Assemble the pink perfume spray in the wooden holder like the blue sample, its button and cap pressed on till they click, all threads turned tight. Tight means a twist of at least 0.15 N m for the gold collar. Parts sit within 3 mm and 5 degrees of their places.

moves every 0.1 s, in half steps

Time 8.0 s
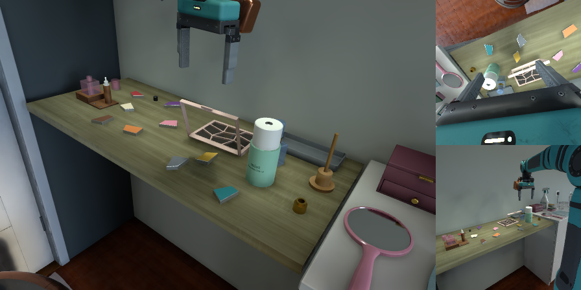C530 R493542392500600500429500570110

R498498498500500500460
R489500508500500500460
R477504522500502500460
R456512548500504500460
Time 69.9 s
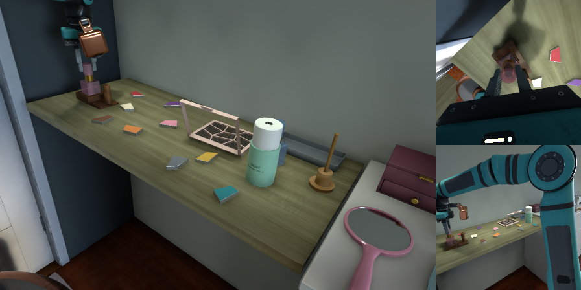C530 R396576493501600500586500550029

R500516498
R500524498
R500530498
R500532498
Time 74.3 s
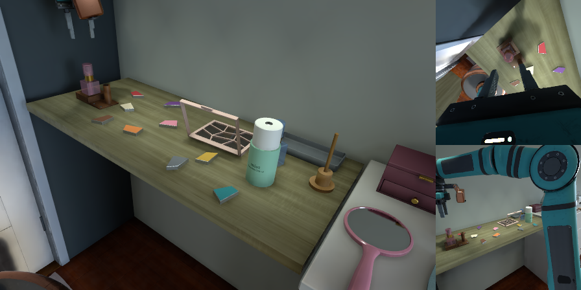C530 R396550493501600500586499550045

done
